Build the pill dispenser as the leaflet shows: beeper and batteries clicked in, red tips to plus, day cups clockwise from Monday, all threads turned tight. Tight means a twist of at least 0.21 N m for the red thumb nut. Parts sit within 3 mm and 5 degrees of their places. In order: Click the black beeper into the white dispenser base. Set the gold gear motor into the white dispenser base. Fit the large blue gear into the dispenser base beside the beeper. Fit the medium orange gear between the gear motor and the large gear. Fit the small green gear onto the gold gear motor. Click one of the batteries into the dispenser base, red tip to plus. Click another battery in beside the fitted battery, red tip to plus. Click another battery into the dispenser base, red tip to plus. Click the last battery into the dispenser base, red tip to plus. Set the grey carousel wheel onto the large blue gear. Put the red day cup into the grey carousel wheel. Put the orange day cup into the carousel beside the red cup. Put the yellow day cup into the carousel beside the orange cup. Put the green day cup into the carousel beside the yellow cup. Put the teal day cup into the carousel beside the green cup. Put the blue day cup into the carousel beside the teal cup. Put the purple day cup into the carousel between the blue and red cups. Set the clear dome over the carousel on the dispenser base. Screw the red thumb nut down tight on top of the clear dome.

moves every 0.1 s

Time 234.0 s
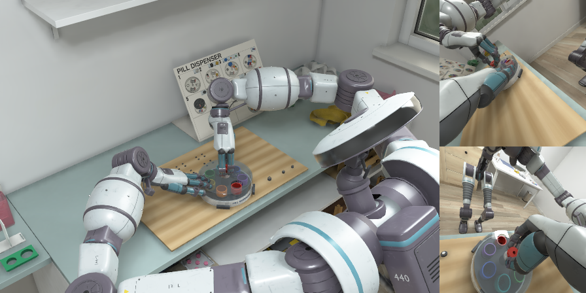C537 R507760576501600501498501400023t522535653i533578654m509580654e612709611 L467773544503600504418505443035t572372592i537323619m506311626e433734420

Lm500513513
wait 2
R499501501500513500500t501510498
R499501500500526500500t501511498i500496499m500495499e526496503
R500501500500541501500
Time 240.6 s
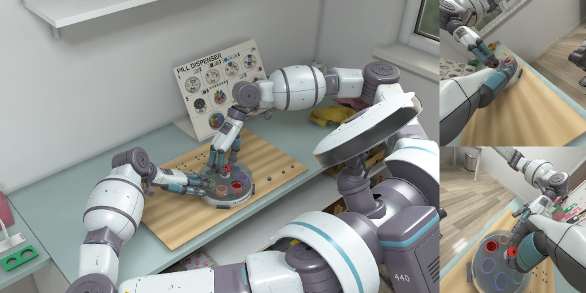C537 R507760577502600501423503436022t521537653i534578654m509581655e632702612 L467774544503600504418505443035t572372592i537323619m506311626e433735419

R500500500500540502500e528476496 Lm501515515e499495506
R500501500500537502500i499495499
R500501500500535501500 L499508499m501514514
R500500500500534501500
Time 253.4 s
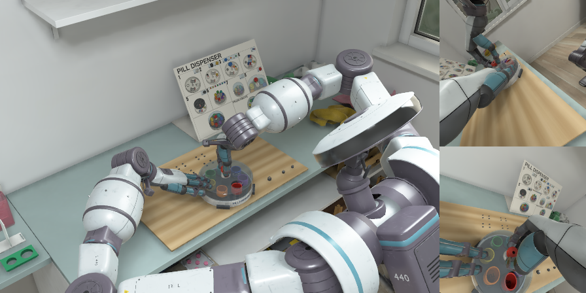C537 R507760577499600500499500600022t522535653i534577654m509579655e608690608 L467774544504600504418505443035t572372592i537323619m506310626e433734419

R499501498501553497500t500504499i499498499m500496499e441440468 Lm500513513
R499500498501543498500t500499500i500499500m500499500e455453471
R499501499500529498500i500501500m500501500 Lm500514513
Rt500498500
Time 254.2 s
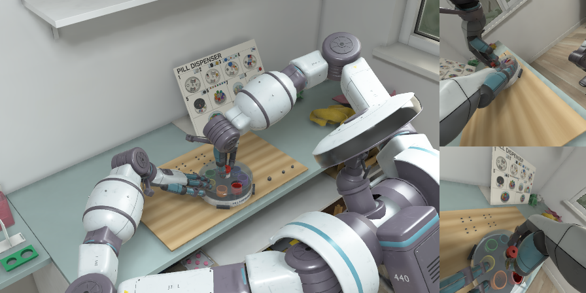C537 R507760576501600501523499597032t522531653i534583655m509583655e593672599 L467774544504600504418505443035t572372592i537323619m506310625e433734419

R500500500500445501500i499507499 Lm501514514
R501500501500442501500m500503500
R501500501499443500500i501500500m500499500e565512516
R501500501499444500500t499500500i500499501m500499500e566513513
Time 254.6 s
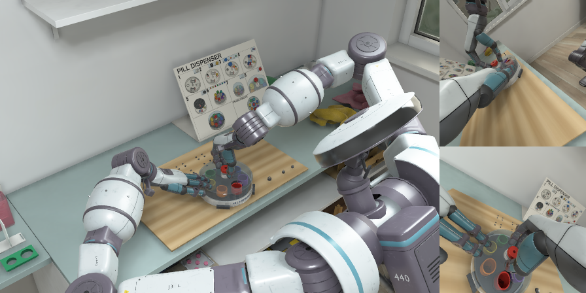C537 R507760576502600501447500585038t522529654i534588654m509587655e615675605 L467774544503600504418505443035t572372592i537323619m506310625e433734419

R501500501499446501500 Lm501514514
R501501502499451502500i500499500e552516506
R500501502499455502500
R499500502499460501500
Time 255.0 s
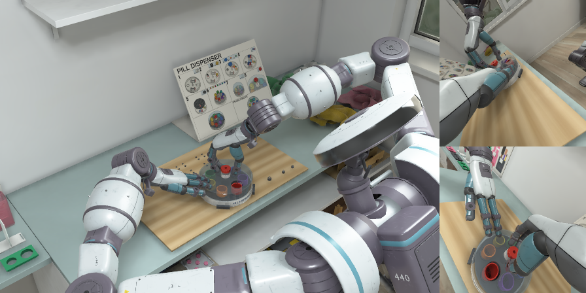C537 R507761576501600502406501533037t521529654i534587655m509587655e634680608 L467774544503600504418505443035t572372592i537323619m506310625e433734419

R499500502498464500500e520506501
R499500502498466500500
R499500502499467501500
R499501502499467501500e505526506 Lm501514515
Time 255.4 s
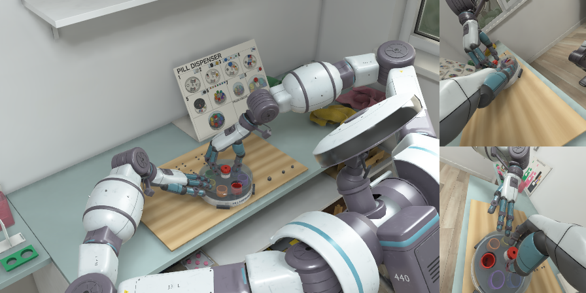C537 R507760576501600502401501487037t521529654i534587655m509587655e640683608 L467774544503600504418505443035t572372592i537323619m506310625e433734419

R499500502499468500500e500541509
R499501503499468500500 Lm501515515e500501507
R500502502499466499500
R499502501499461499500
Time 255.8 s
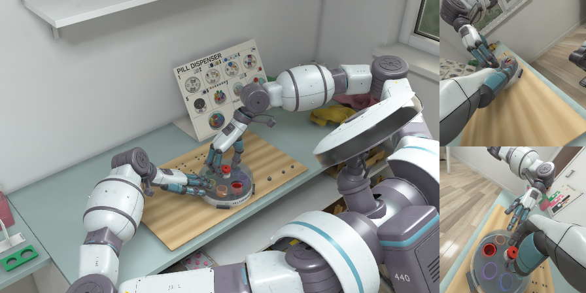C537 R507760576500600502417501444037t521529654i534587655m509587655e638697611 L467774544504600505418506443035t572372592i537323619m507311627e433735419

R498500501499457499500t500502500i500498500m500498500e469521503 Lm501514513
R498501501499452499500t500506500i500495500m500495500 Lm501513512
R498501501499448499500i500495500m500494500e450515499
R498501500499452499500t500505500i500495500m500494500
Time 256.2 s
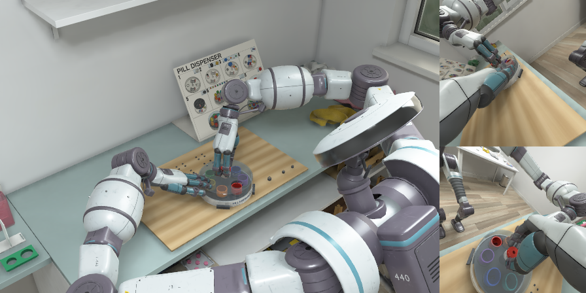C537 R507760577499600501470501405028t521534654i534582655m509582655e624705612 L467774544504600504418505443035t572372592i537323619m507310626e433735419

R498500500500461499500t500501500i500495500m500494500 L499507499
R499500500500477498500t500500499i500495500m500494500
Ri500494500m500499500 Lm500514514
Rt500505499i499499499m500499499
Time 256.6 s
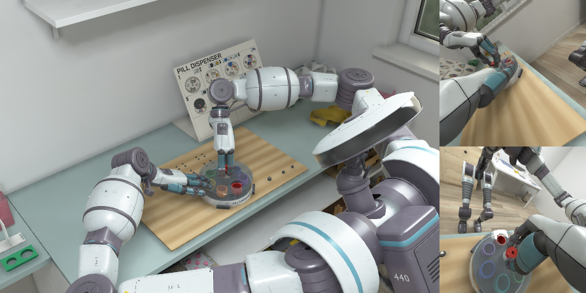C537 R507760576500600500497500400024t521533653i534578655m509578655e612707611 L467774544503600504418505443035t572372592i537323619m507310625e433735420

Rt501509499i499498499m500497498
Rt501513498i499497499m500495498
R499501500500505500500i499495499e506497501 Lm500514514
R500501500500517500500i499494498m500494497e516493502
R500501500500532500500m500494498
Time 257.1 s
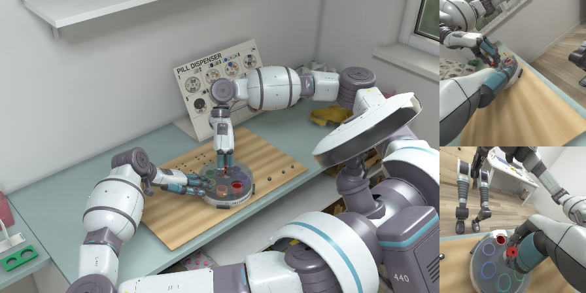C537 R507760576501600501488501401022t521536653i534578655m509578654e615706611 L467774544504600504418505443035t572372592i537323619m506310625e433735420

R501501500500545500500e545490503
R501501500500551501500
R501500500500549501500e547483500
R501501500499545501500
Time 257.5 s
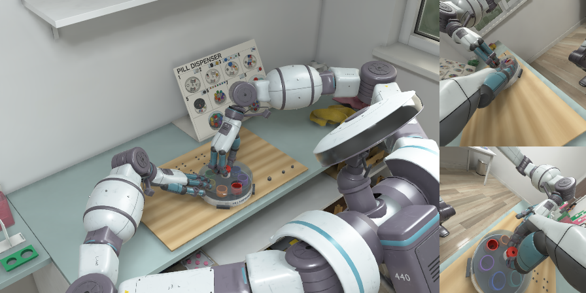C537 R507760577502600502431502428022t520536653i534578654m509578655e632701612 L467774544503600504418505443035t572372592i537323619m506311626e433735419

R500501500499541501500e529475497
R500500500500537502500
R500500499500534501500
R500500499500533501500
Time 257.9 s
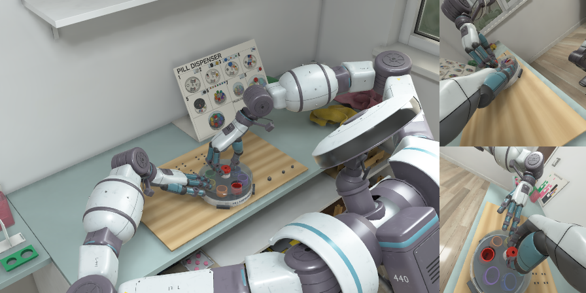C537 R507760577501600501404501473022t520536653i534578654m509578655e640691610 L467774544504600504418505443035t572372592i537323619m506310626e433736420

R500501499500533501500e504490498
R500500500500533501500e500506501
R500500500500534500500
R500501500501536500500
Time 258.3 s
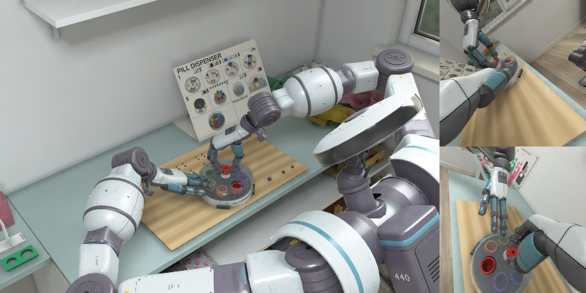C537 R507761577501600500402501518022t520536653i534578654m509578655e640691610 L467774544503600504418505443035t572372592i537323619m506311626e433735420

R499500499501540500500 L499508499
R499500499501543500500
R499501499501548500500e454492498
R499501499501552500500t503510498e444487495
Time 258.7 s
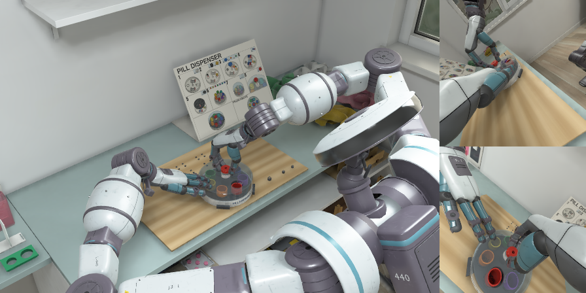C537 R507761577500600500428500569022t521536653i534578654m509578655e629689610 L467774544504600504418505443035t572372592i537323619m506311626e433735419

R499501499501556499500
R498500500501557499500e433493489
R498501499500558498500e433479482
R498502498501557498500t502508498i499495499m500494498e435457472
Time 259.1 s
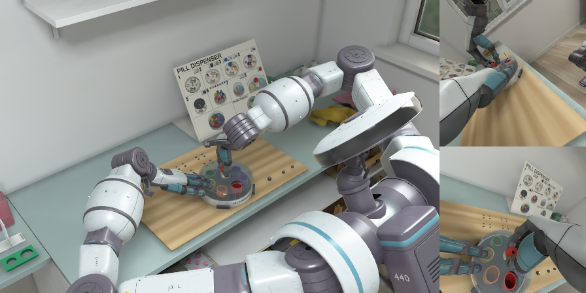C537 R507760577499600500497500600021t522536653i534579654m509578655e605685606 L467774544504600504418506443035t572372592i537323619m506310626e433735419

R498501498501549498500t500503499i500498499m500498499e448460473
R498501499501538498500t500499500i500501500m500501500e462467476
R499502500500522498500e477480484
Rt500498500i499500500m500501500 Lm501514514
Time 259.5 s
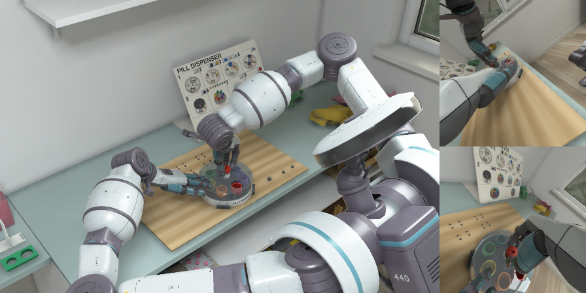C537 R507760576500600501549499587024t521535653i534580655m509580655e590671597 L467774544504600504418506443035t572372592i537323619m506310626e433735419

R500501499500491499500i500501500
R500501500500477500500t500497500i500502500m500502500
R500501500500461500500t500494500i500506500m500507500
R500501501500450500500i499507499m500508499
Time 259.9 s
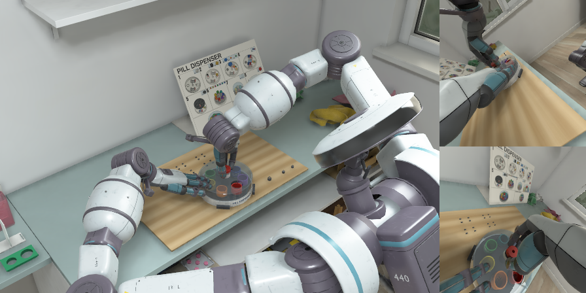C537 R507760576501600501524499597030t521532653i534583655m509583655e595670599 L467774544504600504418506443035t572372592i537323619m506310626e433735419

R500500500500443500500i499504500
R501500501499442501500t500499500m500501500e564510517
R501500501499443501500i500499500m500499500e567511515
R501500501499444501500i500499500m500498500
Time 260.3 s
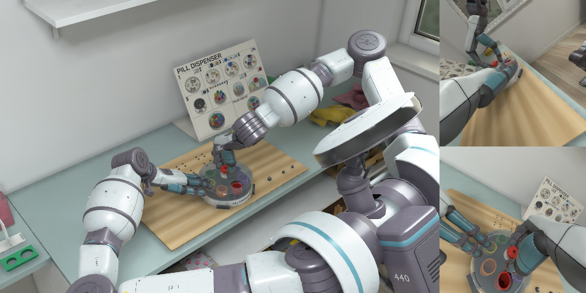C537 R507761576502600501448500586038t521529653i533587655m509588655e617673605 L467774544504600504418506443035t572372592i537323619m506311626e433735419

R500500501499449501500e555515508
R500500502499454501500
R500500502499458501500e535509502
R500500502498462501500
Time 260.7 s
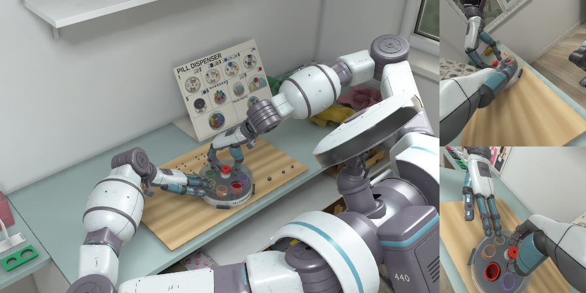C537 R507761576502600502407501536037t521529653i533587655m509587654e635678607 L467774544504600505418506443035t572372592i537323619m506311626e433735419

R499500502498466501500
R499500502498468501500 Lm501513513
R499501502499468501500
R498500503499468500500e503534508
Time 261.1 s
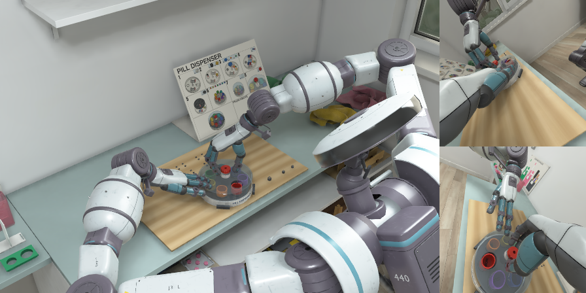C537 R507761576501600502401501490037t521529653i533587655m509587654e640682608 L467774544504600504418506443035t572372592i537323619m507311626e433735419

R498500502499469500500e499548511
R499501503498468500500e494550509 Lm500513513
R500502502499465499500
R499502501499461499500
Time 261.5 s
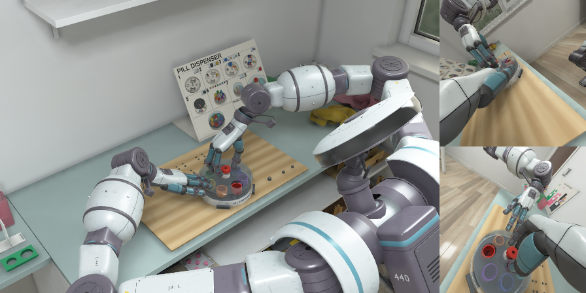C537 R507761577500600502415501447037t521529653i533587655m509587654e638699611 L467774544504600504418506443035t572372592i537323619m507310626e433735419

R498501500499457499500t500502500i500498500m500498500
R498501501499451499500t500505500i500495500m500495500e457520501
R499501501499447499500t500505500e447511498
R498500500500453499500t500505500i500495500m500495500
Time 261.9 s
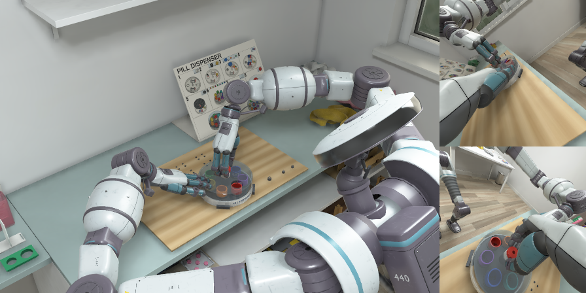C537 R507760577499600501465501406029t521533653i533583655m509583654e623707612 L467774544504600504418505443035t572372592i537323619m506310626e433735419

R498500500500465498500t500504500i500495500m500495500
R499501500500481498500t500499500i500495500m500495500 Lm500513513
Ri500495500m500499500
Rt499503499i500499500
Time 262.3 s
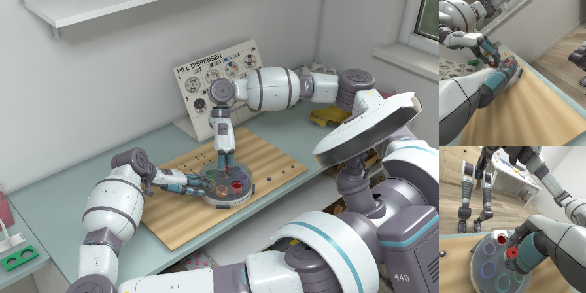C537 R507760576500600501497501400025t522533654i534578655m509579655e613708611 L467774544504600504418506443035t572372592i537323619m506310626e433735419

R499501501t500509498i500499499m500498499
Rt500513497i499498498m500496498
R499501501500499500500t500513497i499496498m500495498
R499500500500502500500
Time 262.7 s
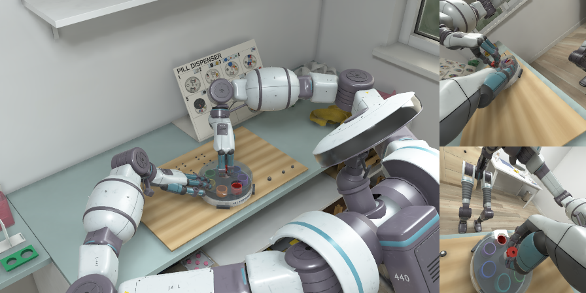C537 R507760577500600501497501400023t523535653i533578654m509579654e612708611 L467774544504600504418506443035t572372592i537323619m506310626e433735419

R499500500500513500500e514497502
R500500500500527500500
R500500500500542500500e543492504
R500500500500550500500e549485502 Lm500513512
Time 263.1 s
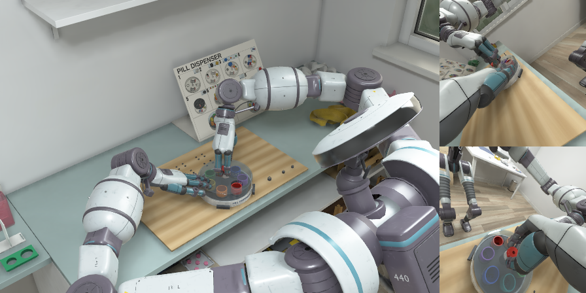C537 R507761576501600501465502406023t522535653i533578654m509579654e621707612 L467774544504600505418506443035t572372592i537323619m506310626e433735419

R500500500500550501500
R500500500500546502500e539479498
R500501500499542502500 Lm501513512
R500500500499538501500 Lm501514513
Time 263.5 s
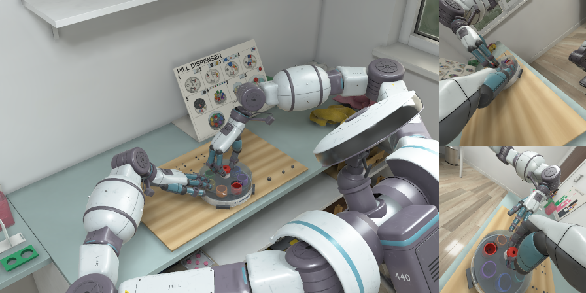C537 R507761576501600501415502447022t521536653i533578654m509580654e637699611 L467774544504600504418506443035t572372592i537323619m506311626e433735419

R500500500500536501500e517478496
R500500500501535501500t503510498 Lm501515514
R500500500501534501500 Lm501515514
R500500501500534500500e500505501 Lm501515515
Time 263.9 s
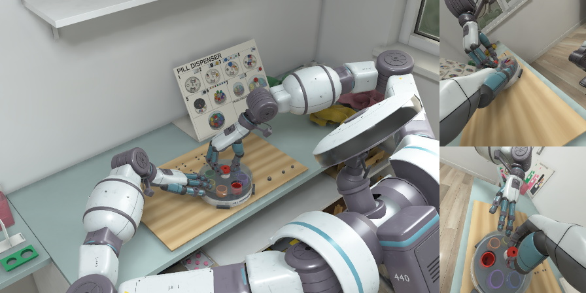C537 R507761576501600501400501493022t521536653i533578654m509580654e641691610 L467774544504600504418506443035t572372592i537323619m506311626e433735419

R500500501500534500500
R500500501501537500500
R500500500501541500500 Lm501514514
R499500500501544500500 Lm500513513
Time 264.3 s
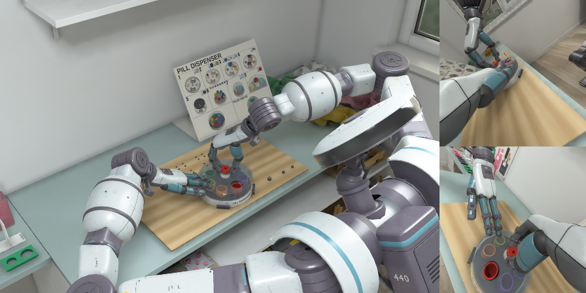C537 R507761576501600500410501543022t523537653i534579654m509581655e637693611 L467774544504600504418506443035t572372592i537323619m507311626e433735419

R499500500501549499500m499492497e454491499
R499500501501553499500
R499500500501556499500e436489492
R499501500501557499500e432490488 Lm500513513
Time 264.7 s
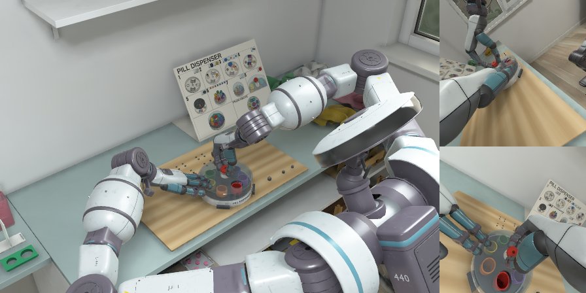C537 R507761576499600499459500591022t523537653i534579654m509580654e617691609 L467774544504600504418505443035t572372592i537323619m507311626e433735419

R499501500501558498500e432469480
R499501499501557497500t500507498m500495498e435449471
R500501499501549497500t500503500i500499500m500498500e448449470
R500501499501538497500t500499500i500501500m500501500e460464474
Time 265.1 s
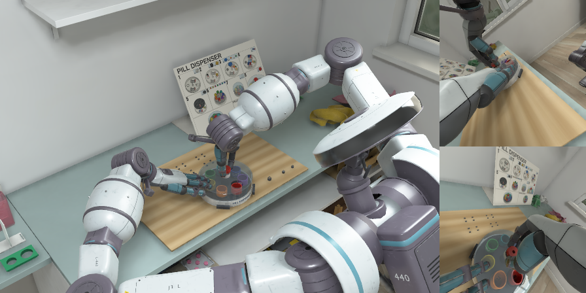C537 R506760576499600500533500595023t523537653i534580654m509581654e594676601 L467774544504600504418506443035t572372592i537323619m506310626e433735419

R500501500501523498500
R500501500500508498500t500499500i500501500
R501501500500491499500t500499500m500500499
R500500500500476499500t500497500i500502500m500502500e516494504
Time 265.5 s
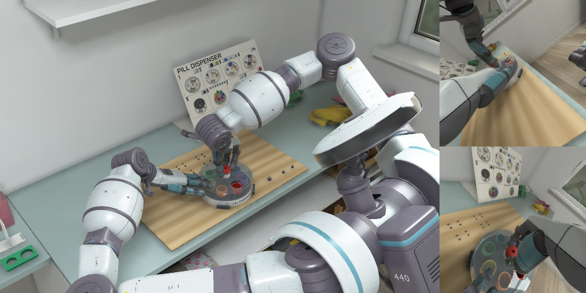C537 R507760576500600501547499588026t523535653i534581654m509582654e590671597 L467774544504600504418506443035t572372592i537323619m506310626e433735419

R500500500500461500500t499493500i500505500m500505500
R500500501500450500500i499506500
R501501501500444501500t499496500
R501500501499442501500t499499500i500501500
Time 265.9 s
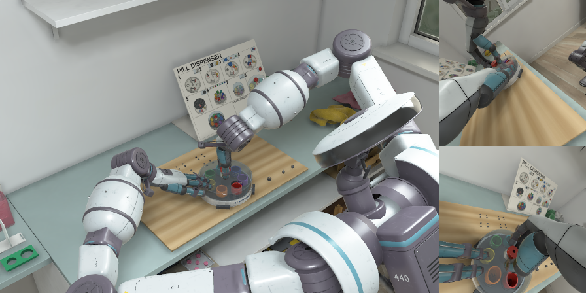C537 R507761576501600501486499599038t522529653i533587655m509587654e605671602 L467774544504600504418506443035t572372592i537323619m506310626e433735419

R501500501499443501500e567512515
R501500501499444501500
R501500501499449501500e557514508
R501500502499454501500
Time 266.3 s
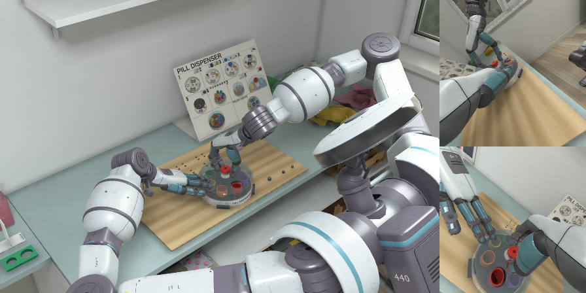C537 R507761576502600501421501562038t522529653i534587655m509587654e628676607 L467774544504600504418506443035t572372592i537323619m506310626e433735419

R500500503499458501500e536511503
R499501502499462501500
R499501502498466501500
R499501502498468501500e509508501
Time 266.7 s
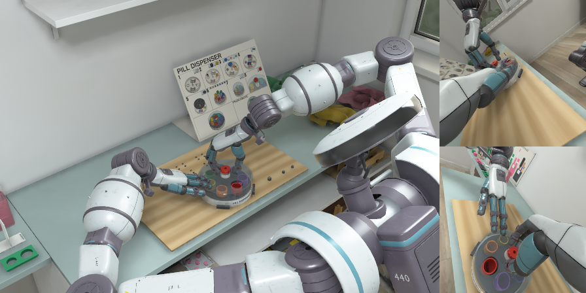C537 R507761576502600502401501512038t522529653i534587655m509587654e638680608 L467774544504600504418506443035t572372592i537323619m506311626e433735419

R499500503499468501500e508517504
R499500502499468501500e503533507
R499501502499468500500e499550510 Lm501513513e499498508
R499502503499468499500e493550509
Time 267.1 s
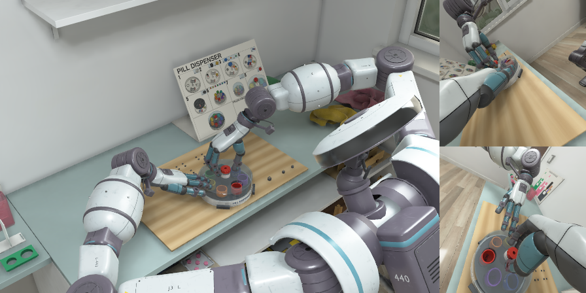C537 R507761576500600502405501468038t522529653i534587655m509587654e640691610 L467774544504600504418506443035t572372592i537323619m506310626e433735419

R499500503499465499500
R499501501499461499500
R499501501499457499500t500503500i500498500m500498500e466520502
R499502501499451499500t500505500i500495500m500495500
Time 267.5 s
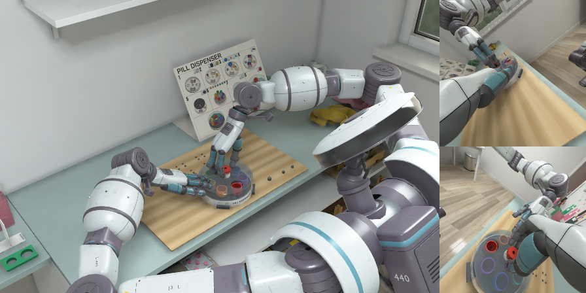C537 R507761576500600502434501425037t522529653i534587655m509587654e632704612 L467774544504600504418505443035t572372592i537323619m506311626e433735419

R498501501499448499500t500505500e448512498
R498502500499453499500t500505500i500495500m500495500 Lm500512513
R498500500500464499500t500504500i500495500m500495500
R499500500500480498500t499499500i500495500m500495500
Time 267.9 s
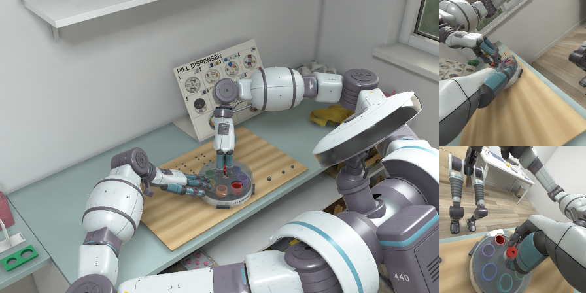C537 R507761576499600501491501400026t522534653i534580655m509580654e615709611 L467774544504600504418506443036t572372592i537323619m507310625e433735419

Ri500495500m500495500
Rt499503500i500499500m500500499 Lm500514514
Rt500508498i499499499m500499499 Lm500514514
Rt501512497i499498498m500498498
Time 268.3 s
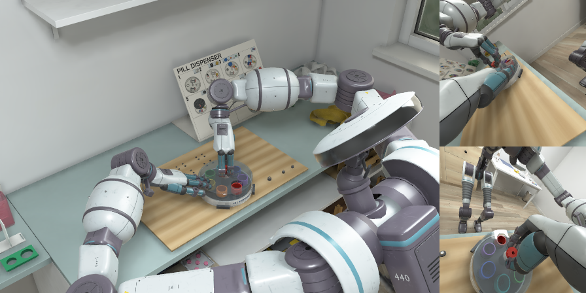C537 R507760576500600501497501400024t521534654i534578655m509579654e612709611 L467774544504600505418506443035t572372592i537323619m506311627e433735419

Rt501512497i499496499m500495499 Lm500514513
R500500500500503500500t501507499i500497500m500497499
R500500500500513500500t501507499m500496499e514496502 Lm500513512
R500500500500526500500t501508498i500497499 Lm500512511
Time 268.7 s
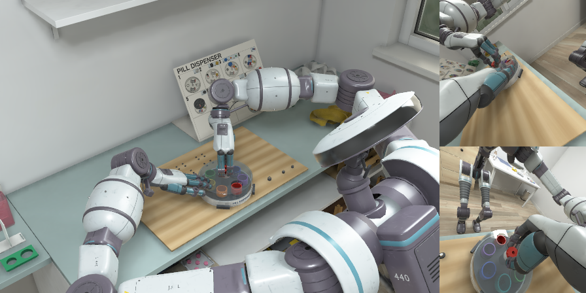C537 R507761576501600501491501400023t521535653i534578655m509579654e614708611 L467774544504600505418506443035t572372592i537323619m506311626e433735419

R501501500500542500500t502510498i499497499e543492504
R501501501500551500500t502511497m500496498
R501500500500551501500i499497499e550484501
R500501500500546502500i499496499m500494498 Lm500513513
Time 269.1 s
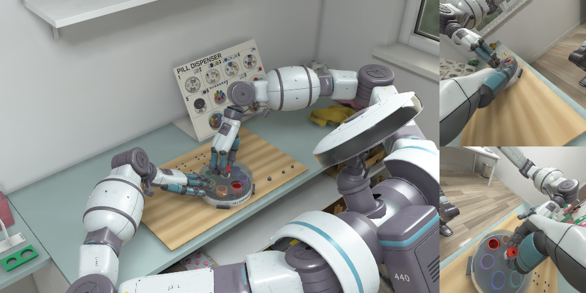C537 R507761577502600501434502425022t520536653i534578655m509579654e630704612 L467774544504600504418505443035t572372592i537323619m506311625e433735419

R500500500500542502500e533477497
R500500500500539501500t504510498
R500500500500536501500e516476496
R500500500500535501500 Lm501513513
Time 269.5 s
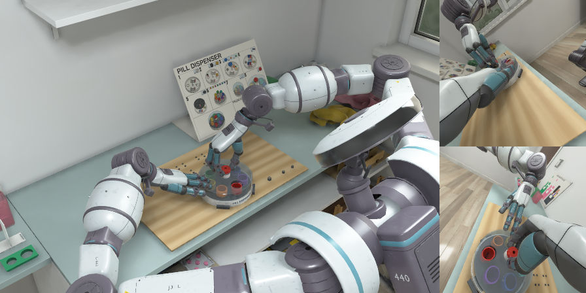C537 R507761576502600501405502469022t518536653i534578655m509580655e640695611 L467774544503600504418505443035t572372592i537323619m506311625e433735419

R500500500500535501500t508510498
R500500500500535501500e501504501
R500500500501535501500e495512502 Le499497507
R500501501501530500500 Lm501513514
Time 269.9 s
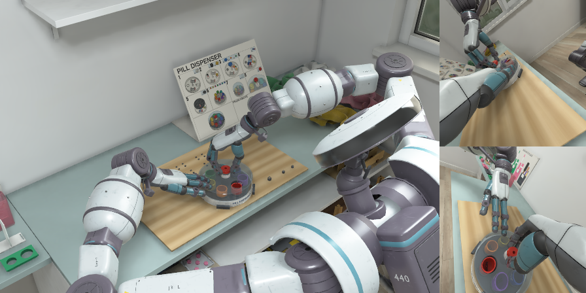C537 R507761576501600500401501516022t522537653i533577654m510582655e641695611 L467774544504600504418505443035t572372592i537323619m506310625e433735419

R499500502501523500500m499490496
R499500501501517500500
R500500502501516500500
R500500501500515500500 Lm501512512
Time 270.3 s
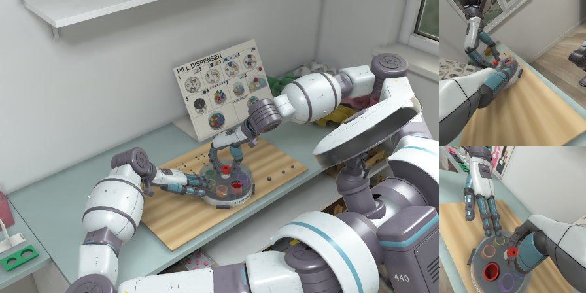C537 R507761576500600501409500542022t521537653i534577654m509581655e637695611 L467774544504600504418505443035t572372592i537323619m506310626e433735419

R499501501500495500500
hold
Rt507509498m499492497
Lm501513513
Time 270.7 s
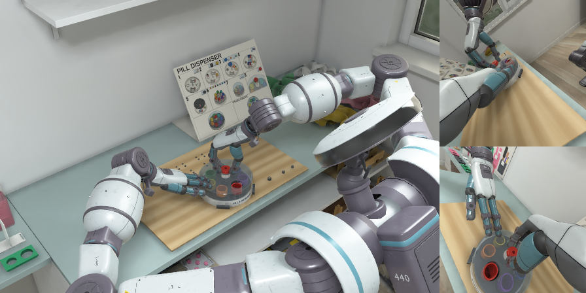C537 R507761576500600501407500537022t522536653i534577654m509579654e638696611 L467774544503600504418505443035t572372592i537323619m506310626e433735419

hold
Rt504516496i499493498m500490497
Rt505524493i498489497m500487495
Rt505524492i498489496
Rt505525492i498489496m499486494
Lm500513512
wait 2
